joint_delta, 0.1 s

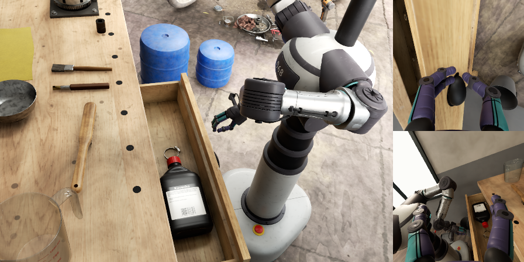R joints 143 49 37 75 25 -82 16, 352 -164 433, -5 99 -13, 97 2 -24, 83, tips 0 -50 96, 8 49 97, -8 49 97. L joints 103 -3 55 127 -133 -81 138, 271 -8 82, 62 -4 -78, -78 6 -62, 9, tips 0 11 95, 8 -9 96, -8 -10 96. Torso joints 233. Camera 567 632 861, -23 -62 -75, -97 24 9

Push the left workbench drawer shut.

L420440408430380464572505t500503501i500497501m500498501
